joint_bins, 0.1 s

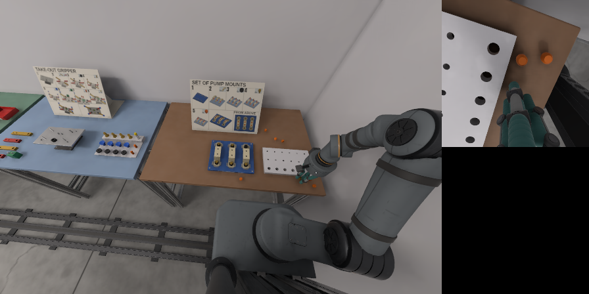R joints 98 -88 29 128 -7 26 14, 328 -206 880, 0 0 -100, -50 -87 0, 18. Torso joints 766. Base. Head 5 56. Camera 11 175 1588, 56 5 -83, 9 -100 0

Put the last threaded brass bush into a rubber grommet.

129 127 128 130 128 127 129 50 128 128 128 128 128 128
